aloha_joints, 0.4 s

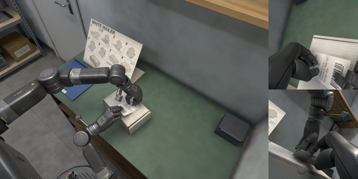R joints 35 12 -66 113 118 87 -109, 500 -34 120, 86 -18 -47, 45 -15 88, 0, tips 15 37 124, 16 55 125, 7 45 63, -10 43 56, -22 42 51. L joints 90 7 -78 62 79 -73 2, 577 -43 102, -11 18 -98, -60 77 21, 9, tips 15 -34 124, 21 -56 125, 4 -60 125, -12 -60 122, -28 -62 109. Torso joints 267. Base. Camera 221 -351 862, 46 38 -81, 63 -77 0
[1.562, 0.120, -1.368, 1.080, 1.384, -1.275, 0.030, 0.09, 0.015, -0.034, 0.124, 0.021, -0.056, 0.125, 0.004, -0.060, 0.125, -0.012, -0.060, 0.122, -0.028, -0.062, 0.109, 0.608, 0.214, -1.150, 1.973, 2.055, 1.516, -1.900, 0.00, 0.015, 0.037, 0.124, 0.016, 0.055, 0.125, 0.007, 0.045, 0.063, -0.010, 0.043, 0.056, -0.022, 0.042, 0.051, 0.267, 0.000, 0.000, 0.000]

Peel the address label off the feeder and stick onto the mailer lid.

[1.550, 0.120, -1.378, 1.080, 1.379, -1.273, 0.029, 0.22, 0.015, -0.034, 0.124, 0.022, -0.079, 0.129, 0.005, -0.063, 0.127, -0.012, -0.060, 0.121, -0.028, -0.062, 0.109, 0.588, 0.204, -1.168, 2.018, 2.028, 1.547, -1.936, 0.08, 0.016, 0.030, 0.124, 0.016, 0.060, 0.125, 0.007, 0.044, 0.071, -0.010, 0.041, 0.062, -0.022, 0.040, 0.055, 0.267, 0.000, 0.000, 0.000]
